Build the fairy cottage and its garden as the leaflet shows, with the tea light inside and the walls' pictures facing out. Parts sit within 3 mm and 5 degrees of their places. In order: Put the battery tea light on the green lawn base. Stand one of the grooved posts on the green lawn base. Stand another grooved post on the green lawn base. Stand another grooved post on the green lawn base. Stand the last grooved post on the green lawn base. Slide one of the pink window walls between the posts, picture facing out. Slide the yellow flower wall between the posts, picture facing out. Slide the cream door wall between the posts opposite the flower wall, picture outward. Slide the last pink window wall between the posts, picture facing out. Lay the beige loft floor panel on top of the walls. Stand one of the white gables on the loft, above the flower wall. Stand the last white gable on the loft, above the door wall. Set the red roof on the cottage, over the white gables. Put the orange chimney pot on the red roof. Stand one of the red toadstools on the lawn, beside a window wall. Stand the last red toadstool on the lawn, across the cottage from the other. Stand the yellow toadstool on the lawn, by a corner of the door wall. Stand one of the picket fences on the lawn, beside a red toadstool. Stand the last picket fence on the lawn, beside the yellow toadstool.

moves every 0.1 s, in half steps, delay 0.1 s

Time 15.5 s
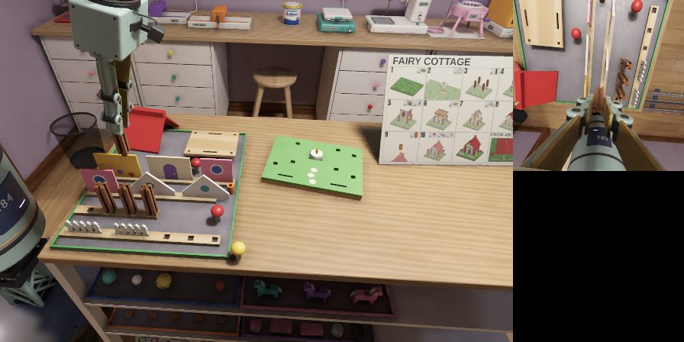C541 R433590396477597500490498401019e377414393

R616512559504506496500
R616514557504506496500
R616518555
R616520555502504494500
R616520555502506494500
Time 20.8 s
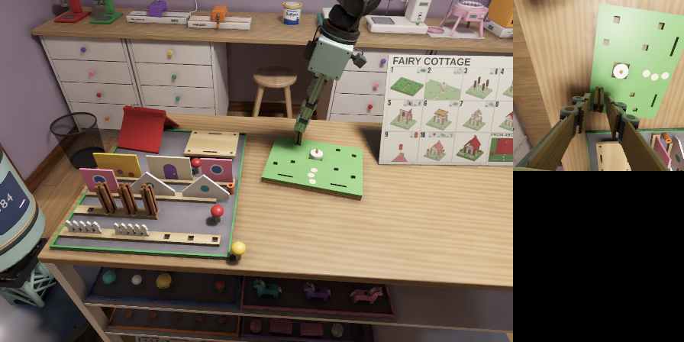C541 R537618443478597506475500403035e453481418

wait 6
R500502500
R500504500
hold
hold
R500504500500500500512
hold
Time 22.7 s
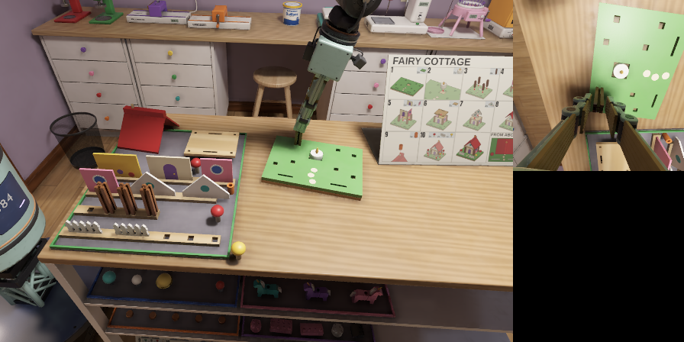C541 R537618443478597506475500403031e453481418

R500466500
R500452500
R498450498
R488454493
R475464484500498500500
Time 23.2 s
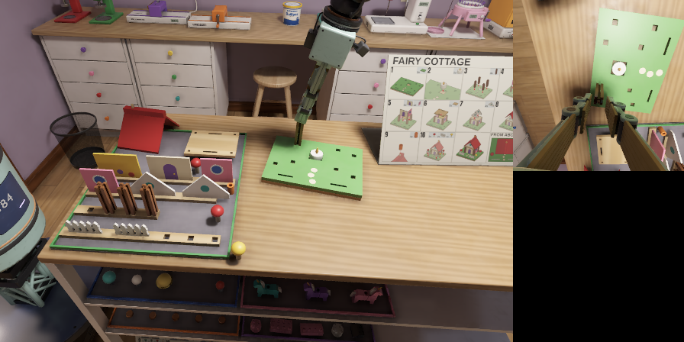C541 R537609443478597506475500403031e450477418

R454472469500498498500
R433470455498498496504
R414470444498496496500
R404476439498494496500
R399480432498494496500
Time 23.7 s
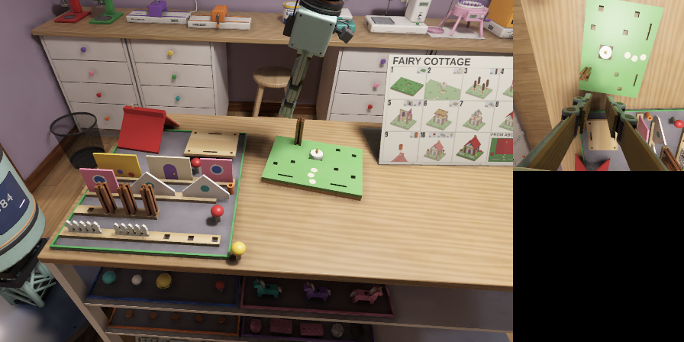C541 R522601433482598505477501403031e437458412

R399482432496494496500
R399488432496494498500
R398492434496492498500
R397494432496492498500
R397494432496494498500
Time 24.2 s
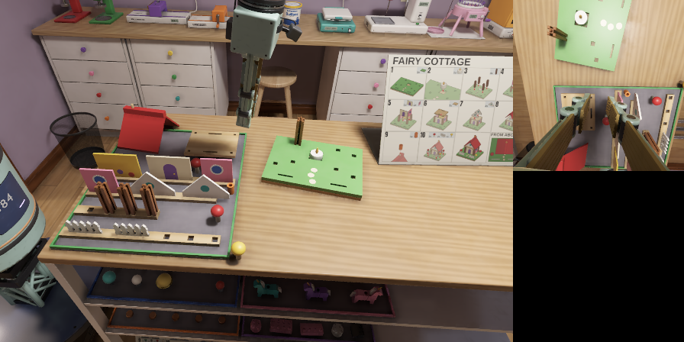C541 R495598415488599503483501402035e415437403

R397498432496494498500
R397502432496494498500
R397504432496494498500
R399506432496494498500
R399510432496494498500
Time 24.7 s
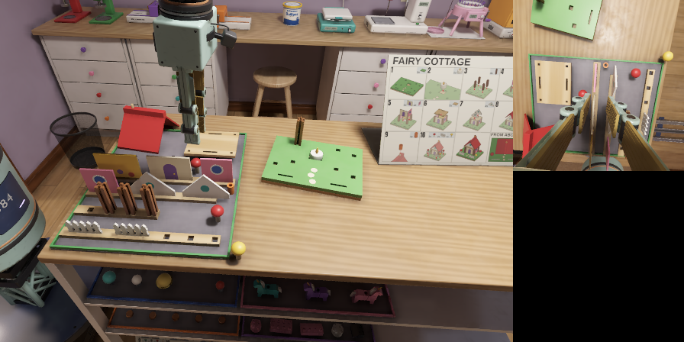C541 R466598397495600502488501401036e395423394

R398514434496494498500
R404518437496494500500
R410520441496496500500
R427526453498498500500
R444524464498498502500
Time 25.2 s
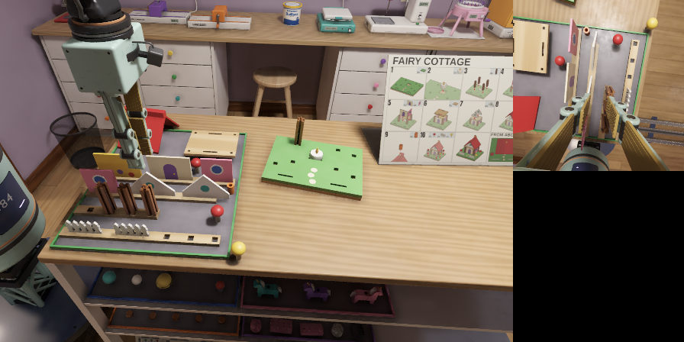C541 R440602380500600501493501400036e380416386

R466524477
R483522489
R494514496496500502500
hold
hold
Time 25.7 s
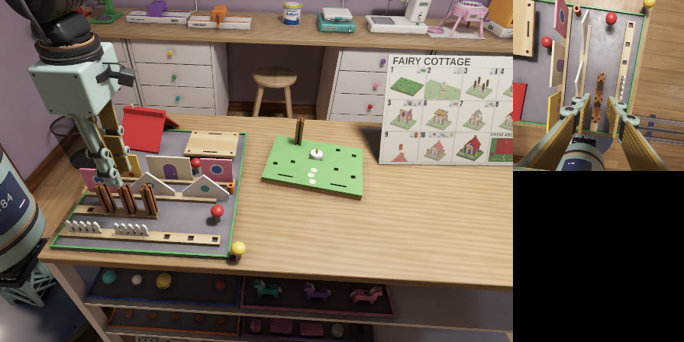C541 R431607375500600501494501400035e381416382

hold
R502512500
R502524500
R502532500500498502500
R500532500
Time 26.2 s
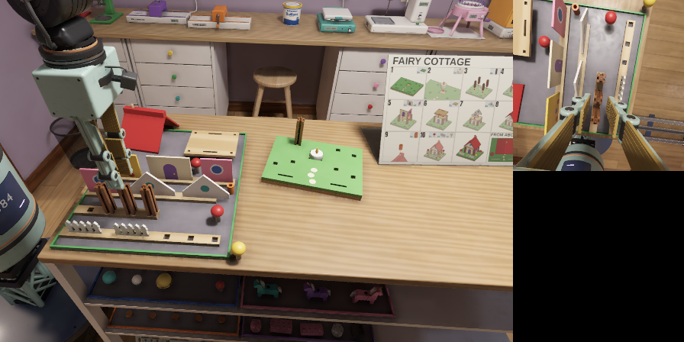C541 R431610375500600500494500400036e384418382

R500534500500500500500
R498532500
R500524500
R500514500
R500506500
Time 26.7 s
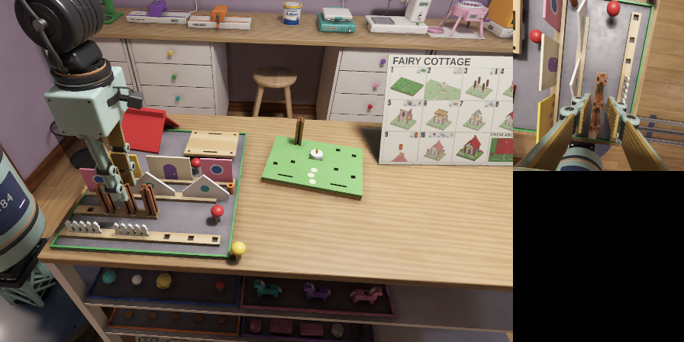C541 R431618375499600500495500400035e393422381

hold
hold
R500500500500500500465
hold
hold
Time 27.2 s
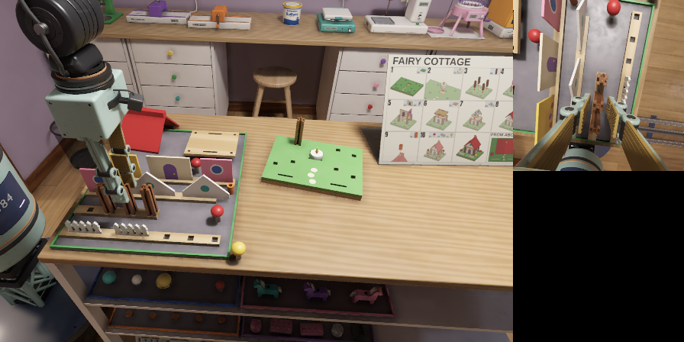C541 R431619375499600500495500400034e394423380

hold
hold
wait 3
R500486500
R500470502
R500454506
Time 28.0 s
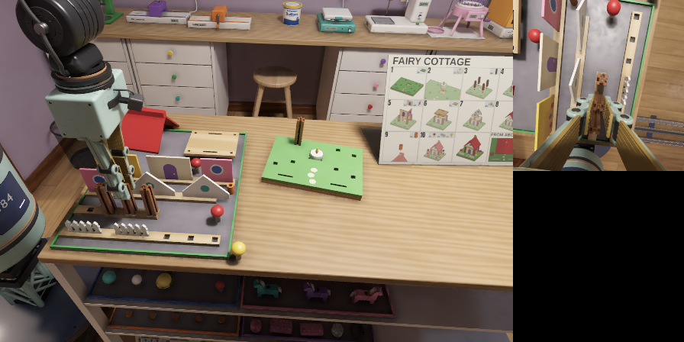C541 R431618375499600500495500400019e393422381

R501446514
R508426529500502500500
R523414542
R546416555502504502500
R567430565
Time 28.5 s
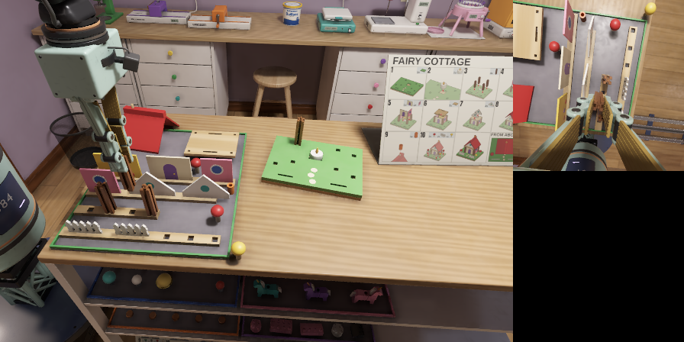C541 R434600380501600499494499400019e375413387

R583446572504504502500
R593458573504504500500
R599472571504504498500
R603482568504506498500
R608490566
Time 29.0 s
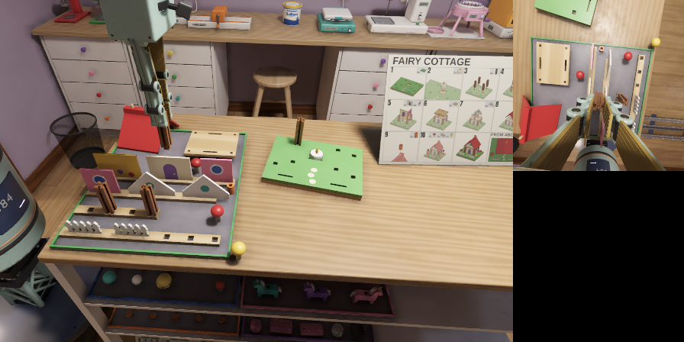C541 R455586399498600498490498401019e377414396

R610494564504504496500
R612498560504504496500
R612502556502504496500
R614508554502504496500
R617512553502506496500
